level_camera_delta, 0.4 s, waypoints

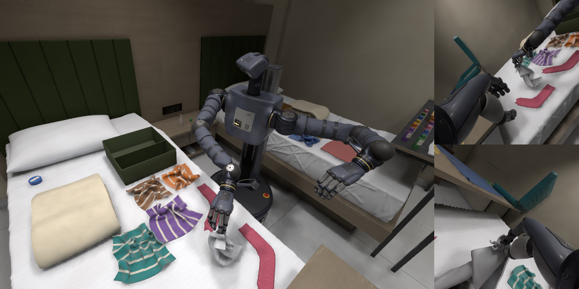R 66 667 436, -13 87 -48, -22 -50 -84, 0, tips 17 38 126, 22 52 126, 8 52 127, -13 47 122, -28 49 109. L 421 517 509, -25 97 -8, 91 26 33, 43, tips 15 -18 124, 21 -75 126, 4 -76 125, -13 -76 122, -27 -78 110. Base. Camera 1437, 4 56 83, 100 -7 0

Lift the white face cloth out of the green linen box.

R463567509492500503500t505544474i497475487m496485492r500501500l500500500 L500500500500500500499t500500500l499501500 B500500500
